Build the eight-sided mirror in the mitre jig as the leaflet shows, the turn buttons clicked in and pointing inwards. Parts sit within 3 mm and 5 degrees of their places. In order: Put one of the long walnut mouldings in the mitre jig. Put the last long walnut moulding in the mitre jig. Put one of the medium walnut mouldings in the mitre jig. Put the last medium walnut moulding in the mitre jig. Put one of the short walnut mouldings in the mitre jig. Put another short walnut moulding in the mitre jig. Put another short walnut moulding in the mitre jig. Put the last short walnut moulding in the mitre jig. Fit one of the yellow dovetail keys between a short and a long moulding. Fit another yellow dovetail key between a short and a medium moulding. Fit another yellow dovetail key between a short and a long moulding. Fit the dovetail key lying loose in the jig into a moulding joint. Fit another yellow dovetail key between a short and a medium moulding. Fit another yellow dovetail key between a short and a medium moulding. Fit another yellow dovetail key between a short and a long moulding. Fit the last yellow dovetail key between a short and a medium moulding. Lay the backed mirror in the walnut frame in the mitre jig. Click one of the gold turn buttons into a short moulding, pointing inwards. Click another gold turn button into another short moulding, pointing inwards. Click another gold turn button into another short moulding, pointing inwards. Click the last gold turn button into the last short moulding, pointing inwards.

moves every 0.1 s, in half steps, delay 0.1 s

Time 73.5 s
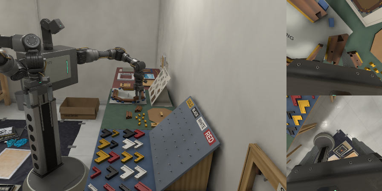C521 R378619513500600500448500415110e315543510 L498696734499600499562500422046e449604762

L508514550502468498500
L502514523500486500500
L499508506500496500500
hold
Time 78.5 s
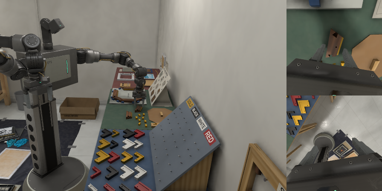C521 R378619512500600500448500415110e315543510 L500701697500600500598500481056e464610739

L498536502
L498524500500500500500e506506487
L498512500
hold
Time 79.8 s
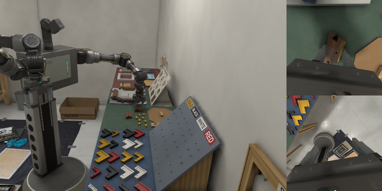C521 R378619512500600500448500415110e315543510 L500707697500600500598500481046e464611738

L498462502
L498452522500512500500
L497448556500532500500
L494460594500550500500
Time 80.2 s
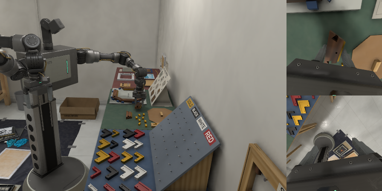C521 R378619512500600500448500415110e315543510 L500698702500600500596500471046e462607744

L493478623500566500500
L495492635500574500500
L495498637500578500500
L495500637500578500500
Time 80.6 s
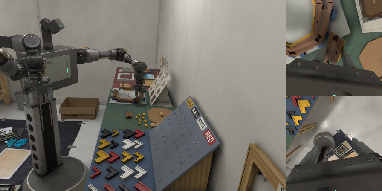C521 R378619513500600500448500415110e315543510 L499695729500600500569500428046e451603759

L495500635500576500500
L495500637500578498500
L493500637500578498500
L493500637500578498500
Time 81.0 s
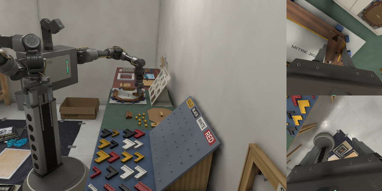C521 R378619513500600500448500415110e315543510 L498695761500600499514499401046e442603768

L495500635502578500500
L495500635502578500500
L496500633500578500500
L495504625500572498500e536518466
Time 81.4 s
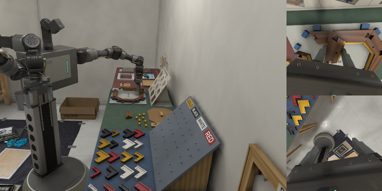C521 R378619513500600500448500415110e315543510 L497695786499600499465499406046e443604768

L495508613502564498500e550536446
L500508585502550498500e544546447
L502512551502532498500e524546464
L500512522502516500500e509528483
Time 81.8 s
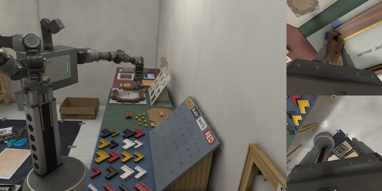C521 R378619512500600500448500415110e315543510 L496697804500600500434500425046e450612759

L497508508500506500500e503514494
hold
hold
hold
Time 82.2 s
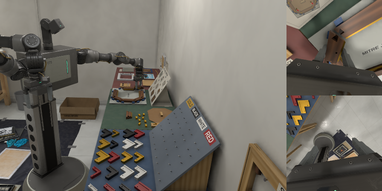C521 R378619512500600500448500415110e315543510 L496698805500600500432500426046e450614758

hold
hold
L496500497
hold
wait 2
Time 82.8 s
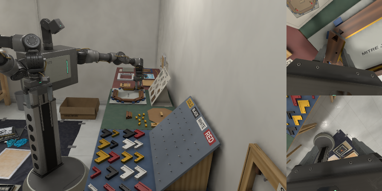C521 R378619512500600500448500415110e315543510 L496698805500600500432500426046e450613759

L500502500
L500506500
L498508498
L498508500
L496510499
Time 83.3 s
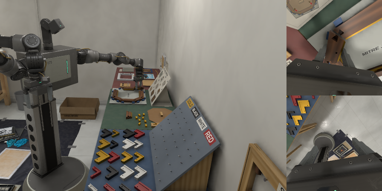C521 R378619513500600500448500415110e315543510 L497700805500600500432500426046e450614758

L494510497500502500500
L493508495
L493508495
L493508495
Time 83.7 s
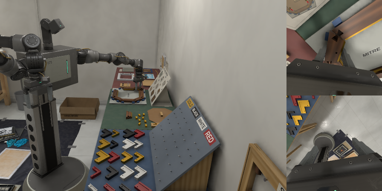C521 R378619513500600500448500415110e315543510 L496702804500600500432500427046e449614760

L494510499
L496510499
L498512500
L498512500
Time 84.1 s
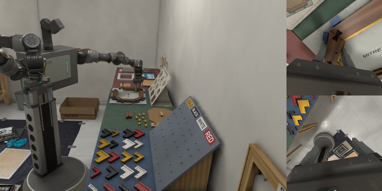C521 R378619512500600500448500415110e315543510 L495704803500600500432500427046e449614760

L498510500
L498506500
hold
hold
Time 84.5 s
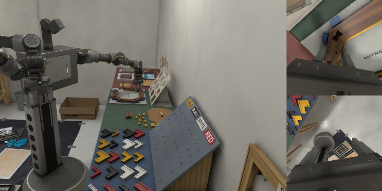C521 R378619512500600500448500415110e315543510 L495705803500600500432500427046e449615760

hold
L498504502500500500510
hold
hold
L500500500
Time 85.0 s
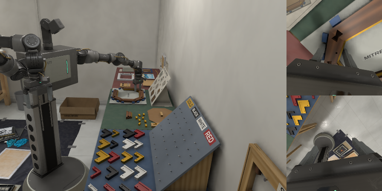C521 R378619512500600500448500415110e315543510 L495706803500600500432500427056e449616760

L498494500
L498488500
L498478500
L498464498500498500500
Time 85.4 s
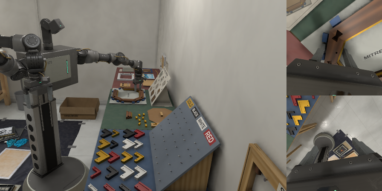C521 R378619512500600500448500415110e315543510 L495704803500600500432500427056e449614760

L493460479500488500500
L490466439500470500500
L485474406500454500500
L485482384500444500500
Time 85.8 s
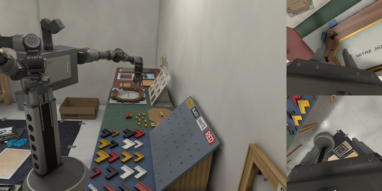C521 R378619513500600500448500415110e315543510 L494697795500600500443500418056e441604770

L485492372500436500500
L485498364498434500500
L483502363498434500500
L482502365498434502500
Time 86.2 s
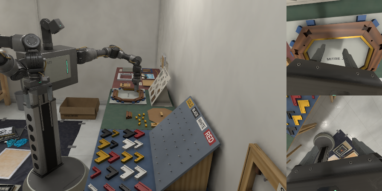C521 R378619512500600500448500415110e315543510 L492695768501600501485501401056e435602774

L482502365498432502500
L482502365498432502500
L482502365498432502500e547502461
L482502365500434500500e557498449
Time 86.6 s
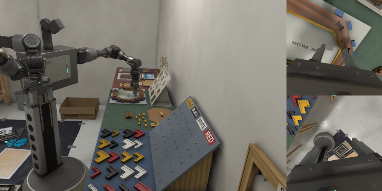C521 R378619513500600500448500415110e315543510 L489695740500600500534500406056e442602768

L482500365500434500500
L482500367498432500500
L482502365498432502500
L484502367498434502500
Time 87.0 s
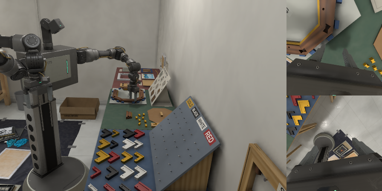C521 R378619512500600500448500415110e315543510 L486695711501600501574500433056e455603755

L484500367500432500500
L482500365500432500500e558500394
L483502371500434500500e554492387
L486502388500442500500e542496396
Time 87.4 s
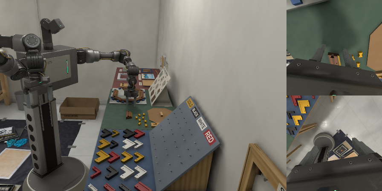C521 R378619513500600500448500415110e315543510 L483696683500600501597500474056e467604733

L488508413498454500500e528502416
L493514446498472500500e515500446
L496514475498486500500e510500465
L497510491
